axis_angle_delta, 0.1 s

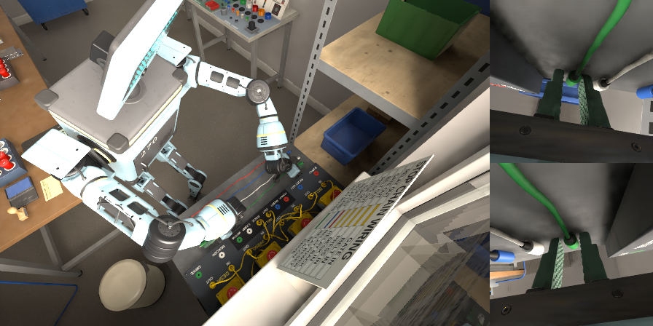R 405 -227 15, -33 -69 -64, 90 -44 0, 20. L 631 292 15, 41 65 -64, -84 54 0, 19. Base. Camera 645 -311 983, -23 44 -87, 90 44 -1

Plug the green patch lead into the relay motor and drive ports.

right position: 0.0 -0.2 -0.2; gripper: 0.0
left position: 0.0 0.1 -0.2; rotation: -0.64 0.76 0.10 0.5; gripper: 0.2
base: 0.0 0.0 0.0
